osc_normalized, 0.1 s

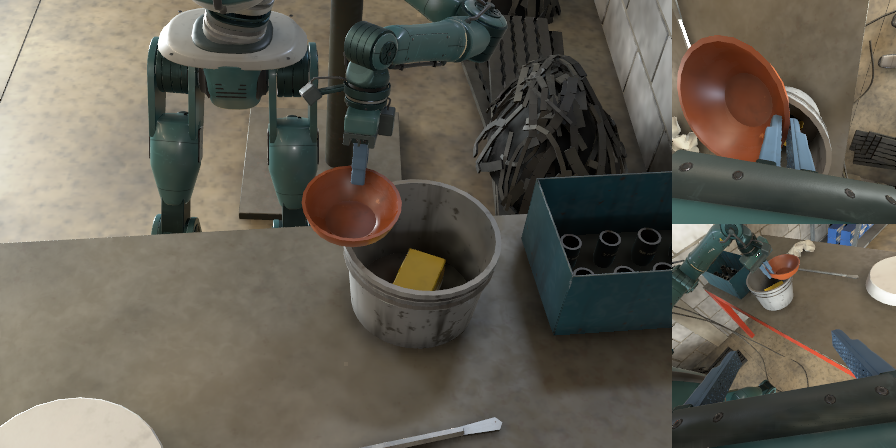R 291 -131 437, 48 65 -59, 79 -62 -4, 110. L 534 252 237, 27 -3 -96, -95 14 -27, 8. Camera 1615 193 1257, -69 2 -72, -1 100 4

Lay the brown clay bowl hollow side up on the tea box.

[0.000, 0.000, 0.000, 0.000, 0.000, 0.000, -1.00, 0.000, 0.141, -0.007, 0.000, 0.000, 0.000, 1.00]
